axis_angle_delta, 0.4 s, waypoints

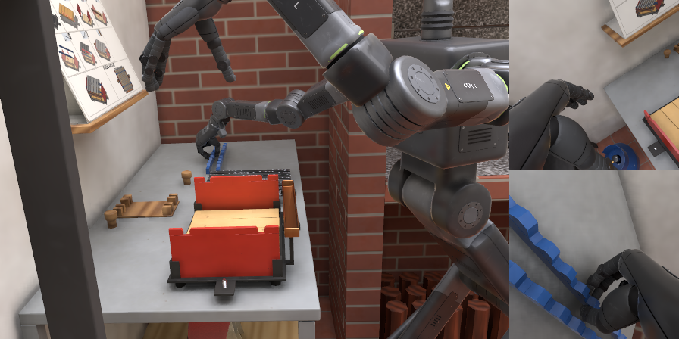R 339 -846 842, -30 -39 -87, 93 -32 -18, 14, tips 15 28 124, 23 57 126, 6 56 126, -10 40 66, -21 39 60. L 561 156 1268, -11 -16 -98, -90 43 3, 96, tips 15 12 123, 21 -106 124, 4 -106 125, -13 -107 122, -28 -104 102. Base. Camera 693 914 1364, -27 -91 -31, -95 30 -5

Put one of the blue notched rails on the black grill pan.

right position: -0.1 0.0 0.0; rotation: -0.15 -0.14 -0.98 0.5; gripper: 0.0; thumb: 0.1 1.0 -0.2; index: -0.1 -0.6 -0.2; middle: 0.0 -0.5 -0.2; ring: 0.0 0.0 -0.1; little: 0.1 0.1 0.0
left position: 0.0 0.1 0.0; rotation: 0.04 -0.89 0.44 0.3
base: 0.0 0.0 0.0
